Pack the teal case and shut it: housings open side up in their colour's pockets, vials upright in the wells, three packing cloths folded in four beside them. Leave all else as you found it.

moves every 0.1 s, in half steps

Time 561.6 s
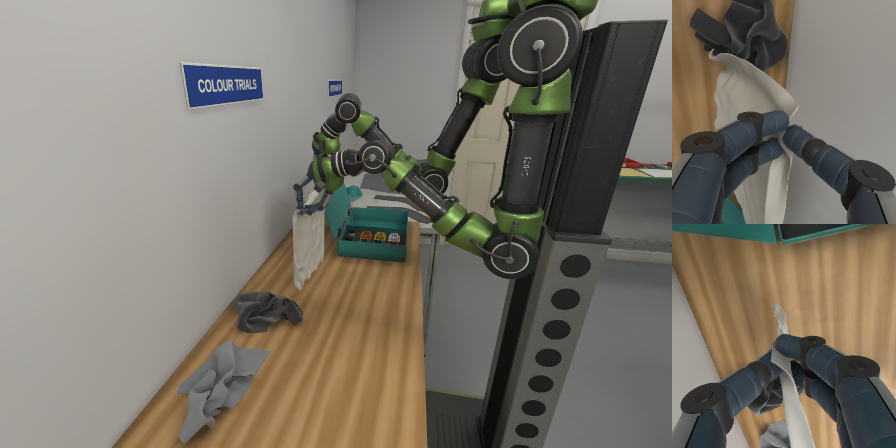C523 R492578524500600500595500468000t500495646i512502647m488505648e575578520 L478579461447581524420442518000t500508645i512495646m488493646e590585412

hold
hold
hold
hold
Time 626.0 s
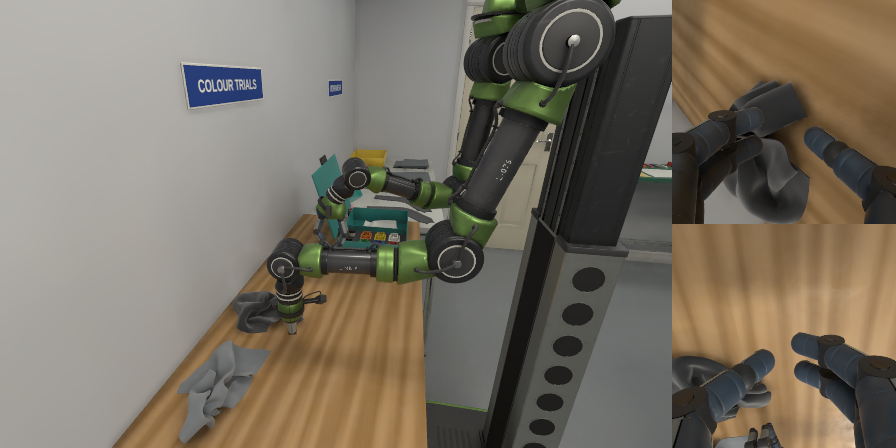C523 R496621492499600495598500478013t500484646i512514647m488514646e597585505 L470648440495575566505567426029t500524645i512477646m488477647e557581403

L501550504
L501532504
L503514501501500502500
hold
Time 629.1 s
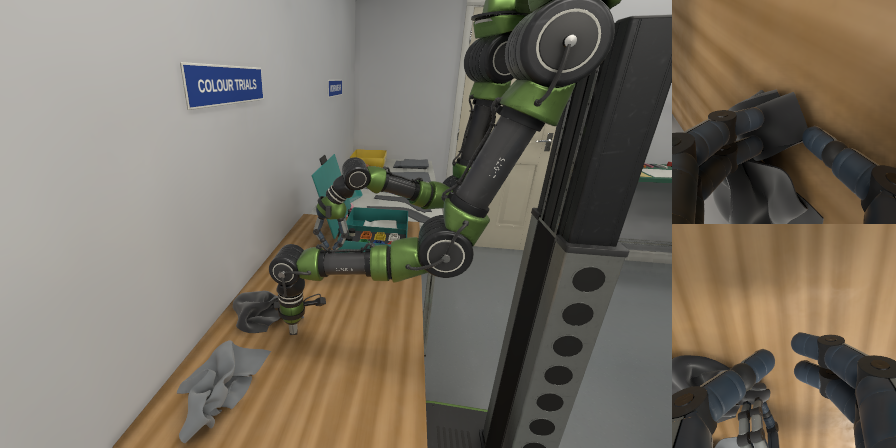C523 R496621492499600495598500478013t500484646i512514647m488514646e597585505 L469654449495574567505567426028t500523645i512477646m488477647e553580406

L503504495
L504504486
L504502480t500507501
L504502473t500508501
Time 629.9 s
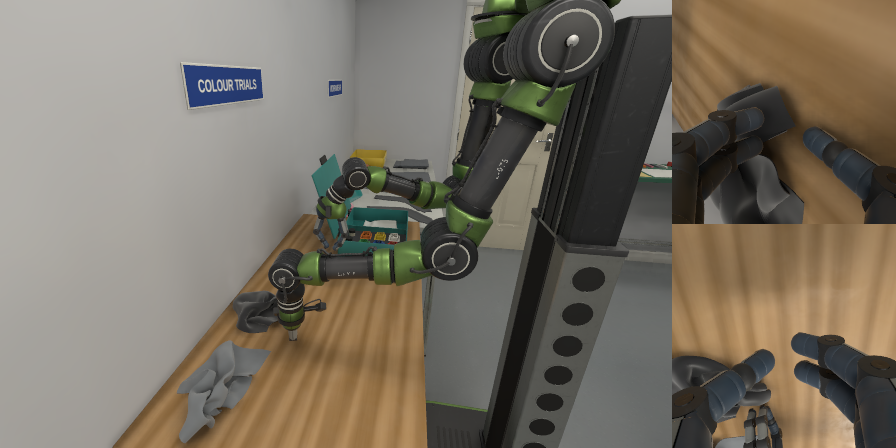C523 R496621492499600495598500478013t500484646i512514647m488514646e597585505 L470654443495574567505567426029t500523645i512477646m488477647e555581404

L505504471t500509502
L505504475
L504504480t500509502
L504504486
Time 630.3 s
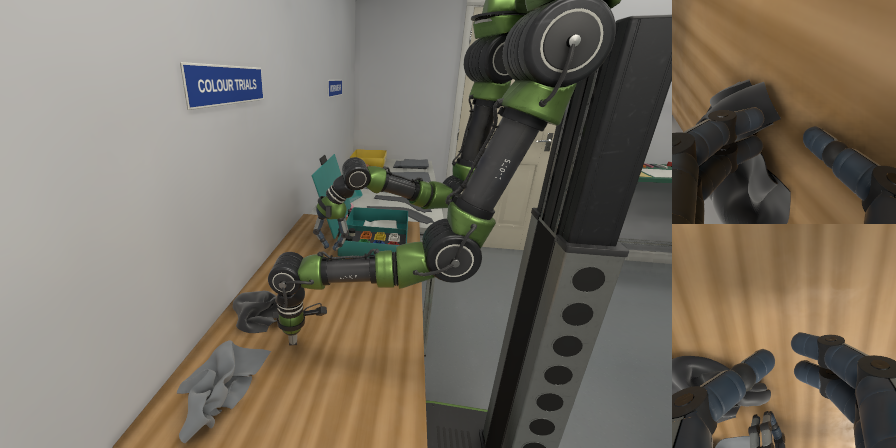C523 R496621492499600495598500478013t500484646i512514647m488514646e597585505 L470654439495574567505567426029t500523645i512477646m488477647e556581403

Lt500510502
hold
hold
L503500501496500499500
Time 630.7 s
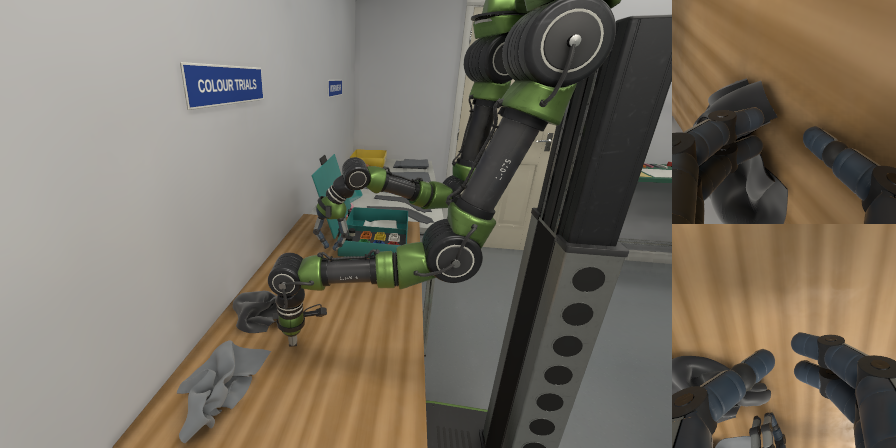C523 R496621492499600495598500478013t500484646i512514647m488514646e597585505 L470654439495574567505567426029t500523645i512477646m488477647e556581403

L502498508491500499500t500511502
L503492516485500499500
L503488522480500498500
L504486526479500498500
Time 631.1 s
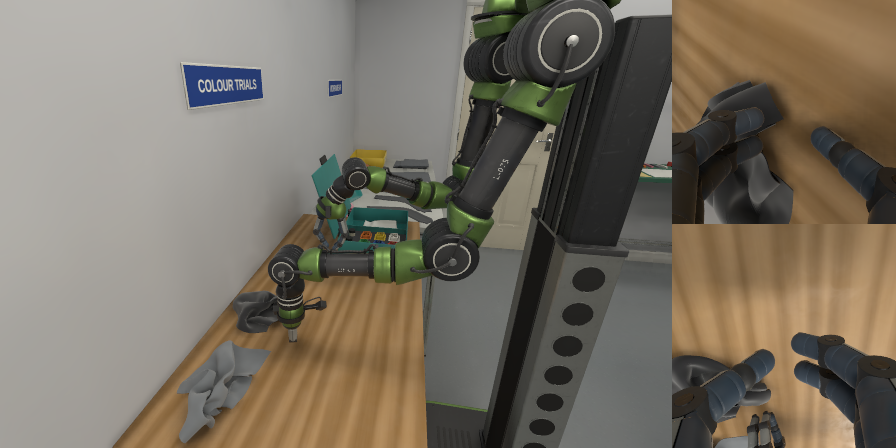C523 R496621492499600495598500478013t500484646i512514647m488514646e597585505 L470653440495579561506562421035t500529646i512477646m488477647e555581404

L503484528479500498500t500504501
L501484535481500500500t500500501
L500486540485500499500t500493499
L499500542t500492498
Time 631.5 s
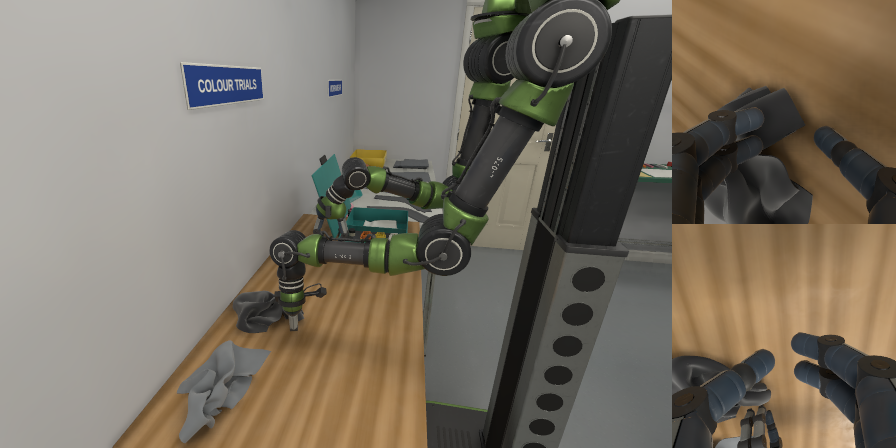C523 R496621492499600495598500478013t500484646i512514647m488514646e597585505 L470651447496586551506551414035t500530647i512477646m488477647e554580408

L498514539496500499500t500493498
L500524527
L502526512
L503518503
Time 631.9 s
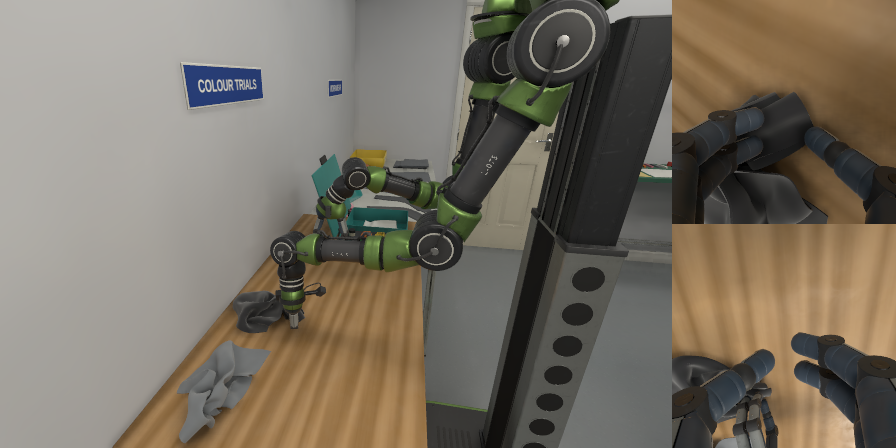C523 R496621492499600495598500478013t500484646i512514647m488514646e597585505 L470654451496586550506550414029t500523645i512477646m488477647e551579410

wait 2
L503504501
Lt500504501
Lt500505502
L503504497
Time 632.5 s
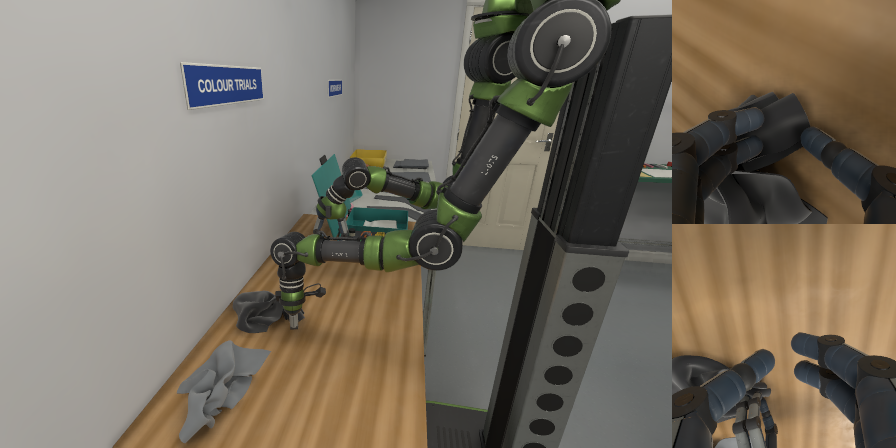C523 R496621492499600495598500478013t500484646i512514647m488514646e597585505 L470655451496587550506550414027t500521644i512477646m488477647e551579410

L504504492t500506502
L504504486t500506502
L504504480t500507502
L505502475
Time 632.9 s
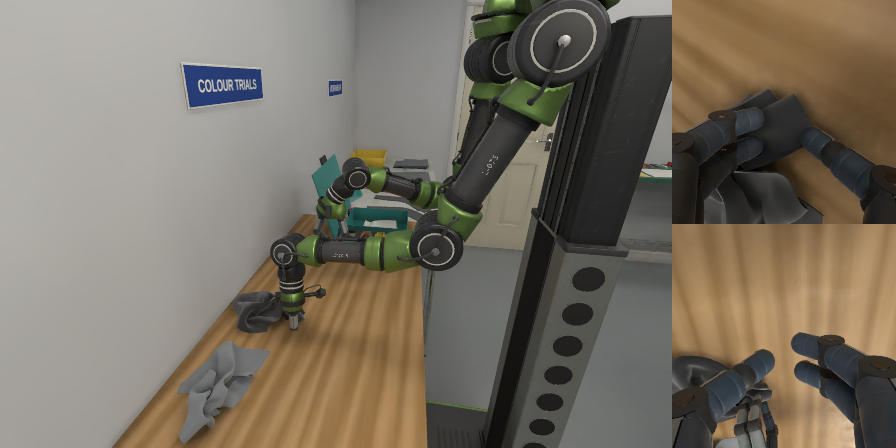C523 R496621492499600495598500478013t500484646i512514647m488514646e597585505 L470655450496586550506550414027t500521645i512477646m488477647e551579410

L505502471t500508502
L505502471t500509502
L505504469t500509502
L507504470t500509502
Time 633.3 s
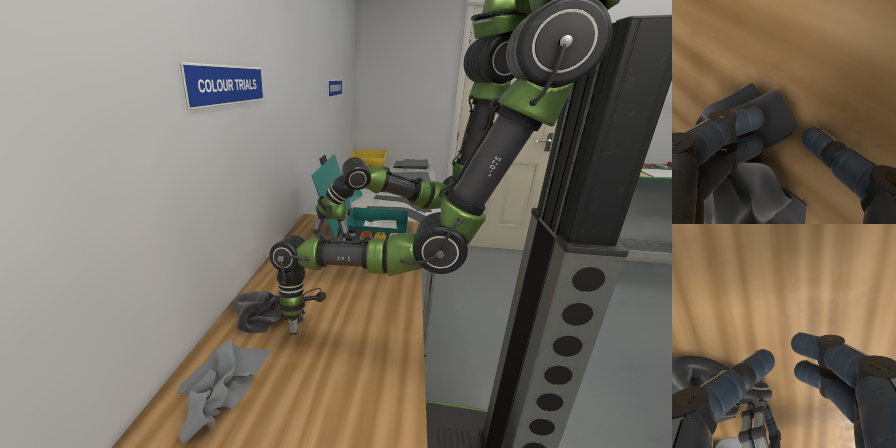C523 R496621492499600495598500478013t500484646i512514647m488514646e597585505 L470655445496586550506550414028t500522645i512477646m488477647e552580408

L507504470t500509502
L506504473t500510502
L505504477
L505504484t500511502
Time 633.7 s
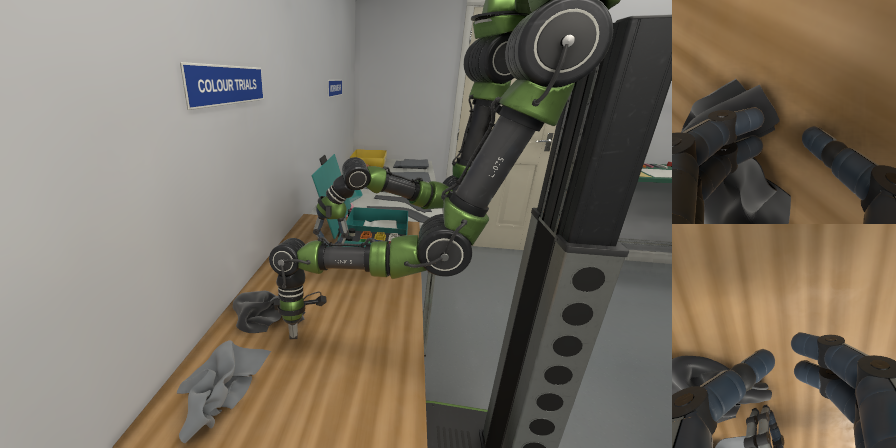C523 R496621492499600495598500478013t500484646i512514647m488514646e597585505 L470655441496586550506550414028t500522645i512477646m488477647e554580407

L505504488
Lt500511502
hold
Lt500511502
hold
Lt500502502i500503500m500504500
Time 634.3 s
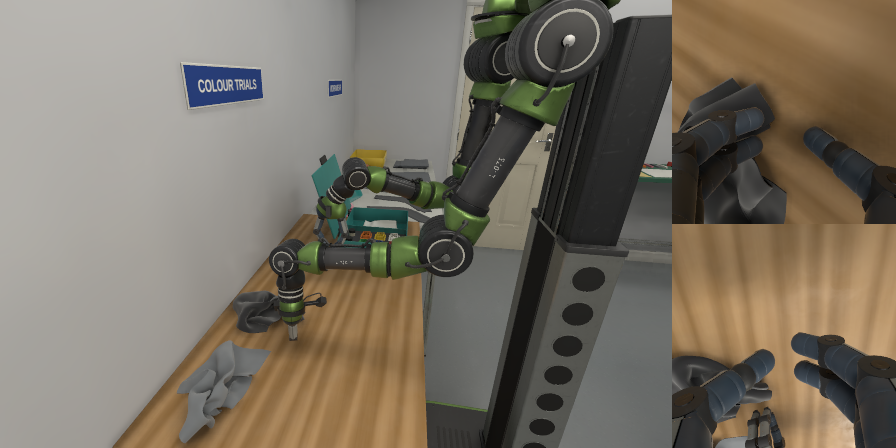C523 R496621492499600495598500478013t500484646i512514647m488514646e597585505 L470655440496586550506550414029t500523645i512477646m488477647e554580406

L504502499496502499500t500497501i500504500m500505500
L505498503489502499500t500496500i500504500
L503492510481504500500t500497499i500502500m500502499
L502484514475506500500t500492497i500505498m500506498
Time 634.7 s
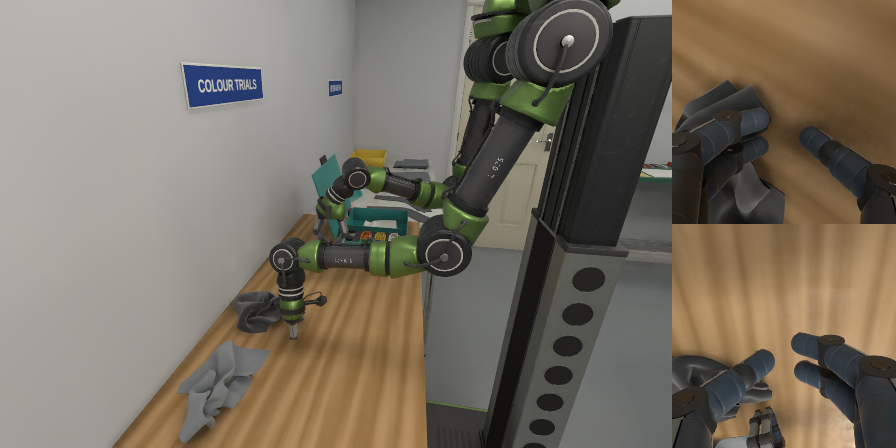C523 R496621492499600495598500478013t500484646i512514647m488514646e597585505 L471655440497589546506546411021t500520645i512481646m488482647e553580407

L502478518472508498500t500499500i500501500m500501500
L502478518470508499500m500499501
L502480518470508499500
L502482518470508499500
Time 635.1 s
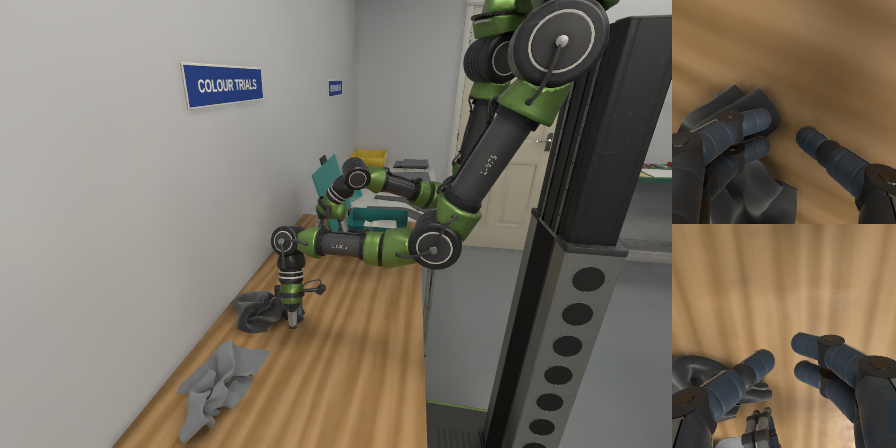C523 R496621492499600495598500478013t500484646i512514647m488514646e597585505 L471652443499595530501530405019t500518645i512482646m488482647e551578412

L503486522470506499500t500501500
L503490528468504500500
L502494533468502500500
L502500533470500499500
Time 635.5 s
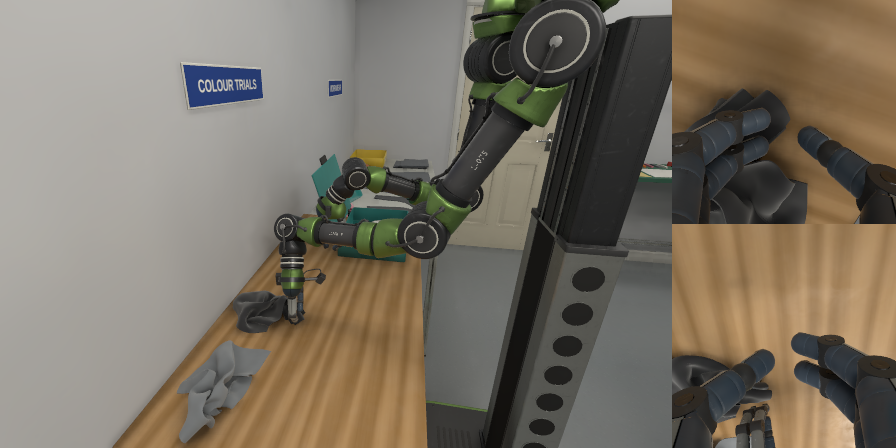C523 R496621492499600495598500478013t500484646i512514647m488514646e597585505 L471650447500599512499512401020t500519645i512482646m488482647e546575418

L502520527477500499500
L502538518484500501500
L503546510490500501500
L503542503
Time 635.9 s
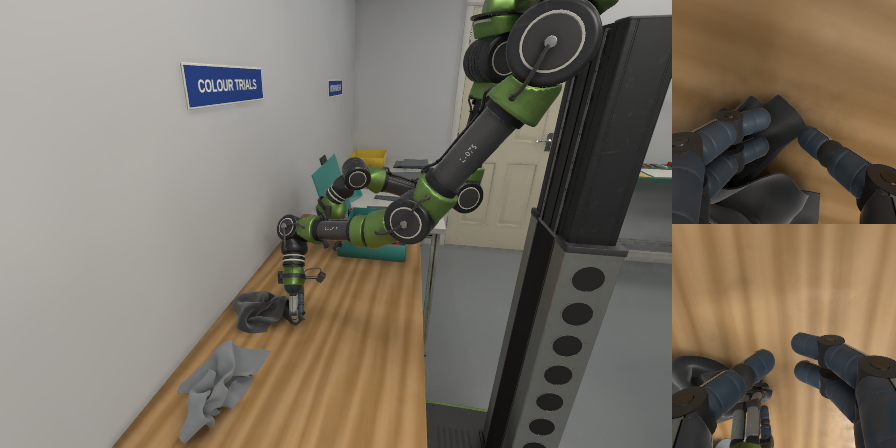C523 R496621492499600495598500478013t500484646i512514647m488514646e597585505 L471655451500600500499500400020t500519645i512482646m488482647e541571425

L502526499
L503516497
Li500499501
hold
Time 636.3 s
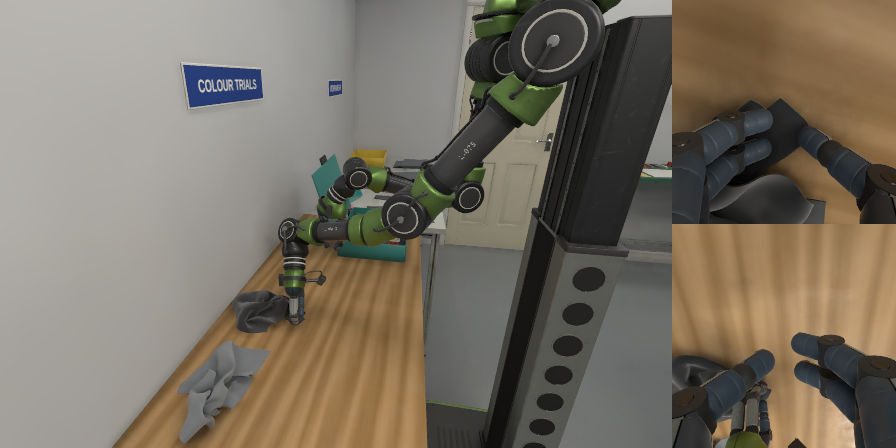C523 R496621492499600495598500478013t500484646i512514647m488514646e597585505 L471657452499600500499500400018t500519645i512483645m488484645e539570426

hold
Li500497502m500496503
hold
hold
Lt500496500i500502501m500500502
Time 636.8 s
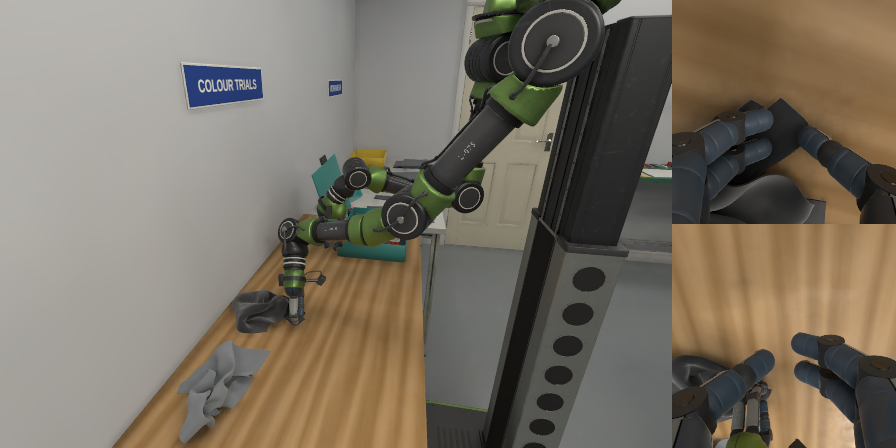C523 R496621492499600495598500478013t500484646i512514647m488514646e597585505 L471657452499600500499500400018t500519645i512484646m488484645e539570426

Li500503501m500501502
Lt500496500i500503501m500502502
Lt500495500i500503501m500502502
Li500503501m500496502
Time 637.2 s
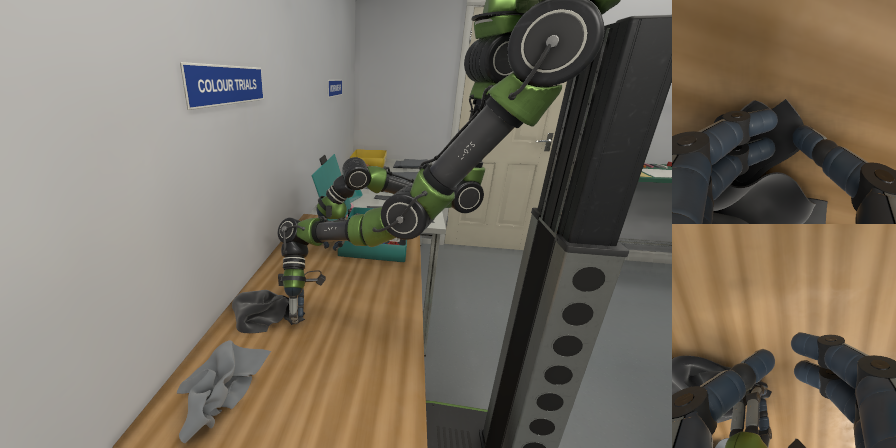C523 R496621493499600495598500478013t500484646i512514647m488514646e597585505 L470657452499600501499500400011t500515645i512487646m488487645e539570426

Lt500495500i500503501
Lt500495500i500504501
Lt500495500i500499501
Lt500494500
Lt500494499i500499500
L506514494t500494499
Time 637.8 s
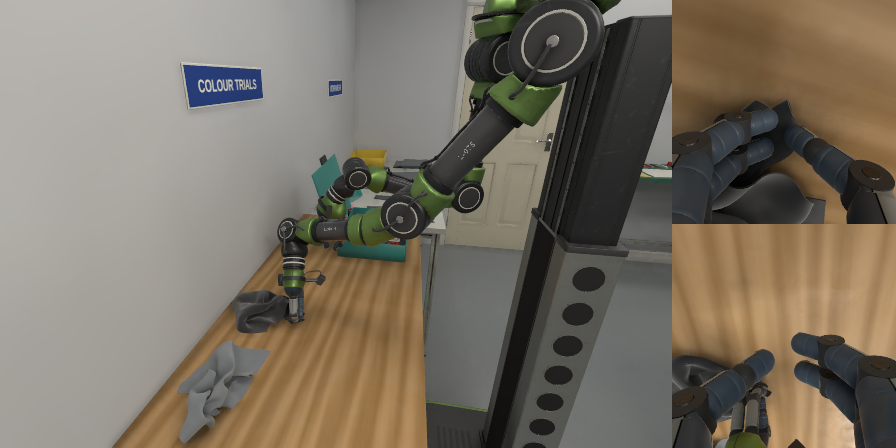C523 R496621492499600495598500478013t500484646i512514647m488514646e597585505 L470657452499600500499500400006t500509646i512487646m488486645e539570426

L506514494499500498500t500494497i500504499m500502500
Lt500487493i500511497m500508498
Lt500481489i500516494m500514496
Lt500482489i500515494m500513496
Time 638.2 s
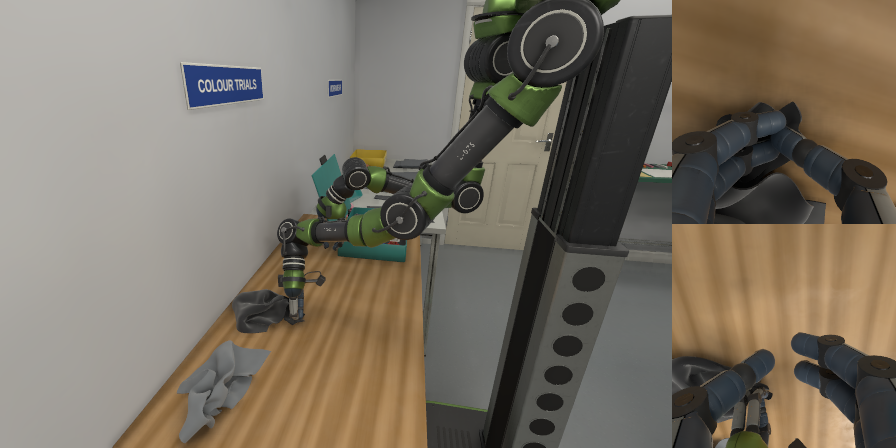C523 R496621492499600495598500478013t500484646i512514647m488514646e597585505 L470657451500600500499500400000t500499641i512493644m488491643e539570426

Lt500488493
hold
hold
R506498498499504503500 L505496494499502498500
R513498500495510506500 L505482496499504498500
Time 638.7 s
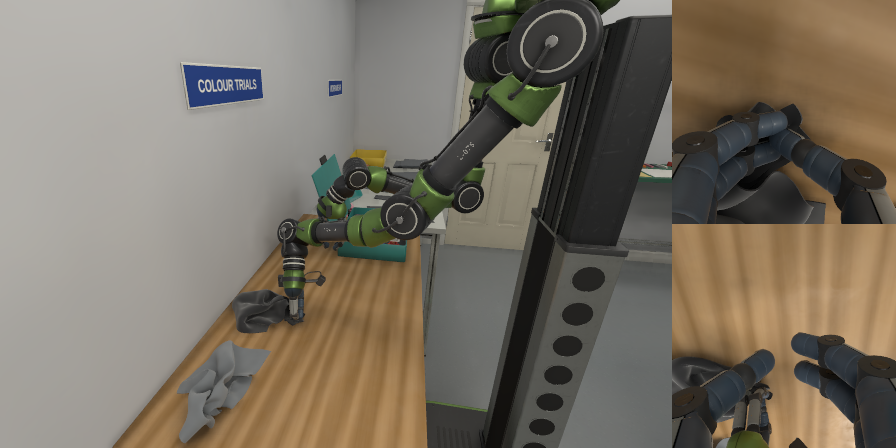C523 R496621492499600495598500478013t500484646i512514647m488514646e597585505 L471657451500600500498500400000t500499641i512494644m488492643e539570426

R523496499491518511500 L504460499500506500500
R532494500488524514500 L503440501500508500500t500489494m500508497
R536494501486528517500 L503428503498510501500
R539494502486528517500 L503426501498512501500i500511496
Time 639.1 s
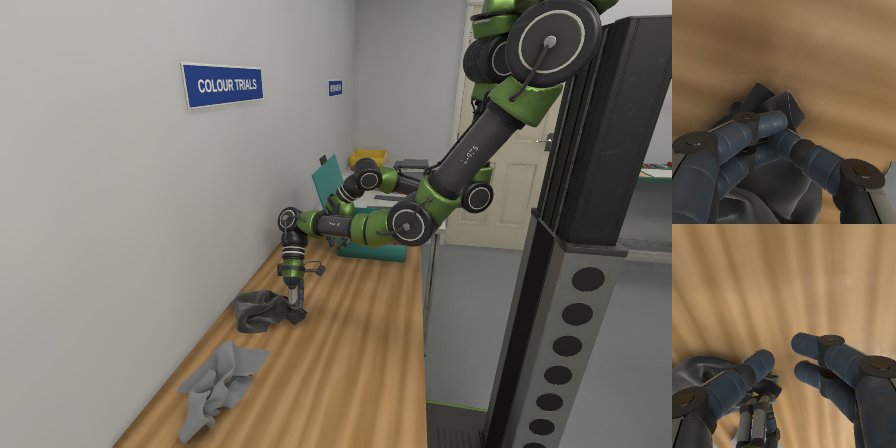C523 R501620492489599489593506464013t500484646i512514647m488514646e605585506 L471647451500600500493500400000t500498641i512494644m488492643e543572424

R537496503486530517500 L501426504499514503500m500508497
R534496502486530517500 L501426502501514504500t500489494
R534496500486530515500 L503426503502514508500t500503504i500501502m500499503
R534496500486528515500 L505426503504516511500
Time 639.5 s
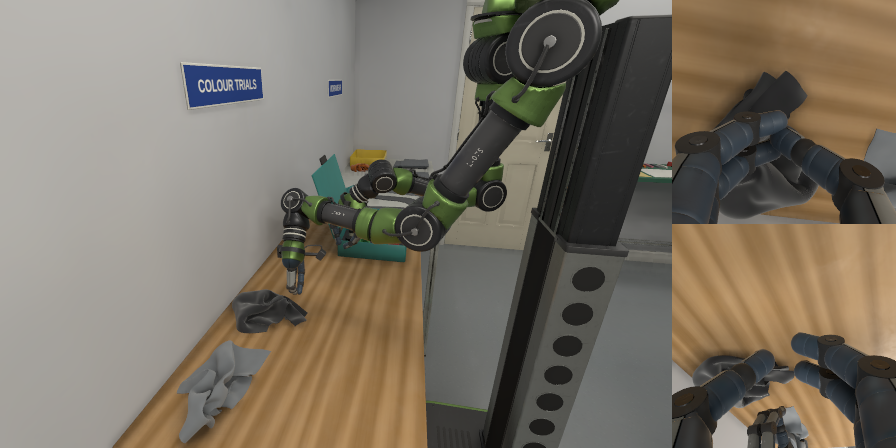C523 R506619493477596484584511447013t500484646i512514647m488514646e616585508 L471635452497600501485500401000t500500643i512493646m488491645e547575422

R535494499486528517500 L507428502505518515500t500506503m500500502
R535494499486528517500 L507426502505518515500i500503500m500503501
R532494494486526517500 L507432502504516513500m500504501
R521496493491518511500 L504454501503510510500t500501500m500501500
